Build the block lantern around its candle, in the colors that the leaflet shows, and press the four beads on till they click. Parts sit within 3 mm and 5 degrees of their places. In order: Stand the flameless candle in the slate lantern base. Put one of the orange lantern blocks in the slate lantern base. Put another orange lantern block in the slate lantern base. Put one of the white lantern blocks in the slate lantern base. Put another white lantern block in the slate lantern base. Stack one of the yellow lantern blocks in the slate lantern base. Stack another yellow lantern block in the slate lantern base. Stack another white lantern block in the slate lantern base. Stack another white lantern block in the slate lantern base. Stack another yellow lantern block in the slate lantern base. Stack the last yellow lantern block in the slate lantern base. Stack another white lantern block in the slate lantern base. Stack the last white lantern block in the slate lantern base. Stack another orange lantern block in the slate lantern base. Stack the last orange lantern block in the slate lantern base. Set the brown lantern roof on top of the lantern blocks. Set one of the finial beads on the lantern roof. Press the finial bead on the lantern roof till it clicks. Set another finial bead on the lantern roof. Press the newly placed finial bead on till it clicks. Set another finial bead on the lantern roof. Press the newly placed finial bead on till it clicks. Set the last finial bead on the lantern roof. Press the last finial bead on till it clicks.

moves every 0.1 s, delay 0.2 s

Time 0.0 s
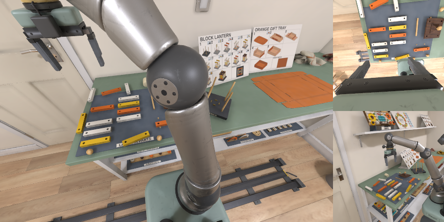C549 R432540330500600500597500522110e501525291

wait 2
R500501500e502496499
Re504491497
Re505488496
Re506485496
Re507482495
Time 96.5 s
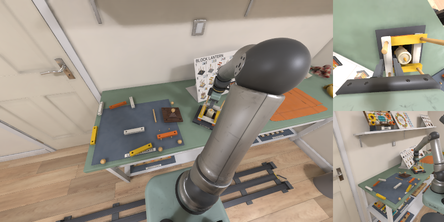C549 R568628372500600500452500412026e543525298

R499467500
R498455501500499500500
R490454502499495500500
R478463503499489501511
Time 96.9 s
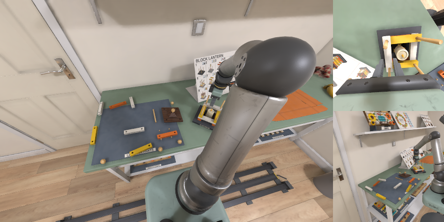C549 R568617373500600500453500412026e540523293

R462483506499480500500
R449502508499473500500
R442511510499470500500
R442511509499470500500
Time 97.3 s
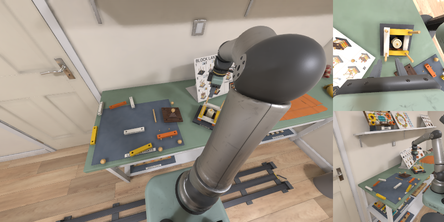C549 R555604375500600499474499403037e536521290

R442510510499470501500
R443510510499470501500
R443510509499470501500e497506518
R442510509499470501500
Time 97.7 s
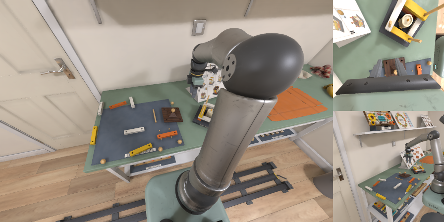C549 R529609379501600498521498402037e532523295

R443511510499470501500
R442511510499470501500
R443510509499470501500
R443510509499470502500
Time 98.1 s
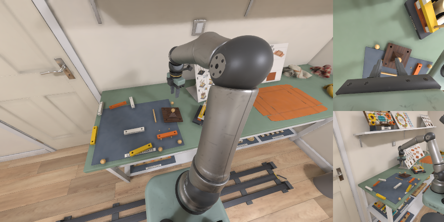C549 R503614383501600496563496423037e529527306

R443511509499470502500
R443511509499470501500
R442510509499470501500e481524533
R442510510499470502500
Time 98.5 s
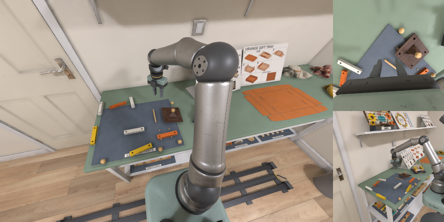C549 R477619387501600495592497460037e522535319

R443511510499471502500
R443511508499471502500
R446513508499471502500
R453515508499473502500
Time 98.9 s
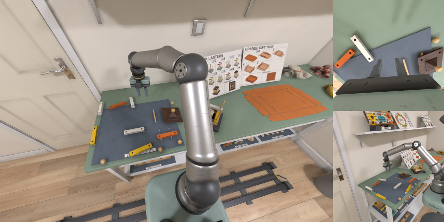C549 R451623391502600493600498506037e510548333

R470519505499484502500
R488519502500495501500
R497512501
hold
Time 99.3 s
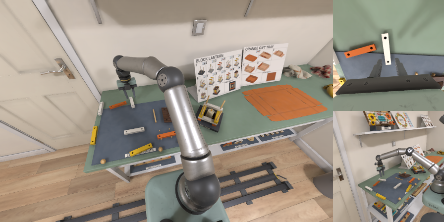C549 R434631394502600492593501537037e500559339

hold
hold
hold
R500505500
R500511500500500499500
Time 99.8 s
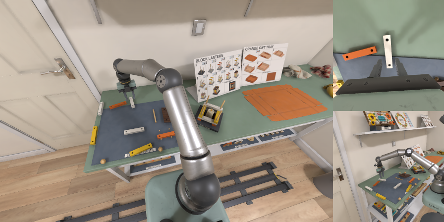C549 R434633394502600492593501537037e499560339

R500517501
R500520500
R501518500e502506505
R501513499e502505504
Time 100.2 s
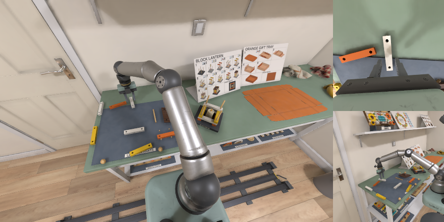C549 R434638394502600492593500537037e499562340

R501507499e501502502
hold
R500500500
R499500500500499500463
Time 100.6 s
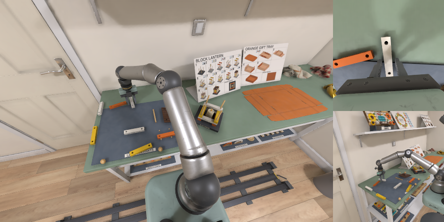C549 R434643394503600492593500537037e499563341

hold
R500500500
hold
hold
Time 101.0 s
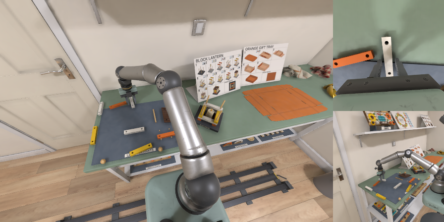C549 R434643394503600492593500537037e499563341

hold
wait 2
R500490500
R504479499
R520472493501497500500
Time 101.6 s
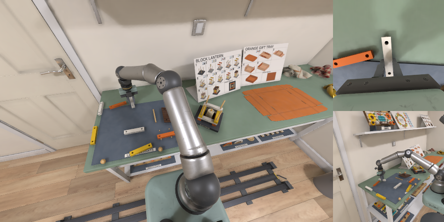C549 R434643394503600492593500537021e499562341

R537472487501494500500
R550475483500493501500
R555481481500492501500e546465476
R558482480500491501500
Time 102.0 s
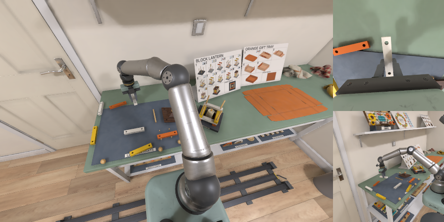C549 R445631390503600494590500543021e512548334

R558483480500490500500
R558483481500491500500
R557483481500491501500
R557483480500491501500
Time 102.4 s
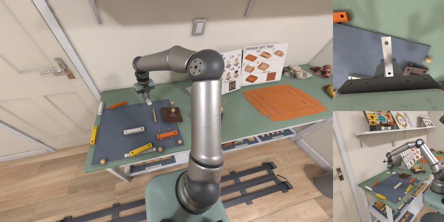C549 R471623381502600496583501555021e530534318

R558483480500491500500
R558483480500491500500e513481455
R557483480500491501500
R558483481500491501500
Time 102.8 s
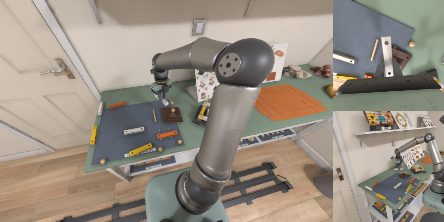C549 R497615372501600497575501566021e538524298

R557483481500491500500
R558483480500491500500
R557483480501492500500
R557484481501492500500
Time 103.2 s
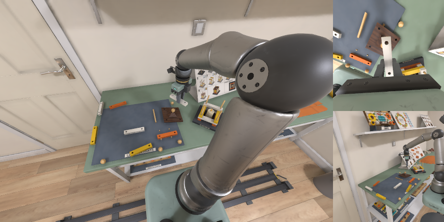C549 R522608364500600498565501576021e532519279

R558487480500491500500
R558492480500490500500
R553498482501490500500
R536507488501493500500
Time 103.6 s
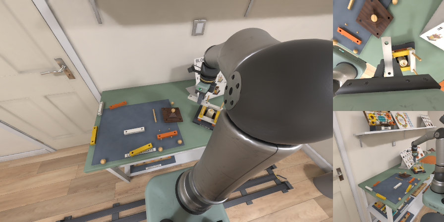C549 R548602355500600499554501584021e525518271

R518513494500497499500
R507510498
hold
hold
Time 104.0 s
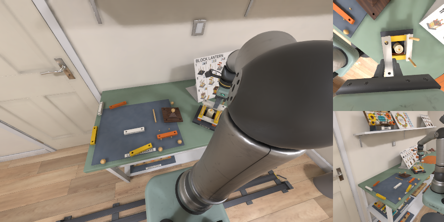C549 R562605350500600500547500588021e527518272

hold
R499504501
R499507501
R500508500
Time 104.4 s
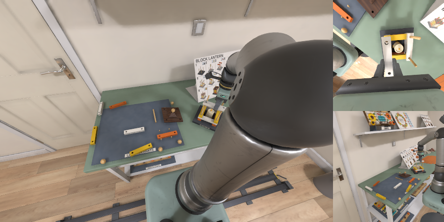C549 R562606350500600500547500588021e528518272

R500507499
hold
hold
hold
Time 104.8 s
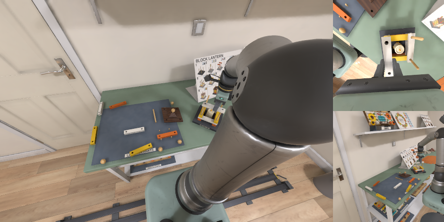C549 R562609350500600500547500588021e529518272

R500506501
R500513501
R500523500
R500531500
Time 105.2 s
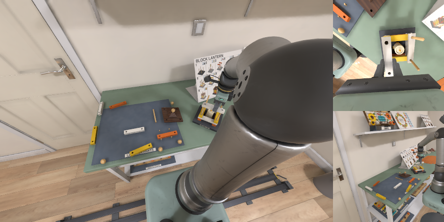C549 R562612350500600500547500588021e530518273

R500532500
R500528500
R500519500
R500511500
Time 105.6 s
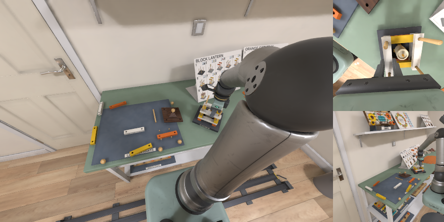C549 R562625350500600500547500588021e537519278

hold
R500501500
hold
hold
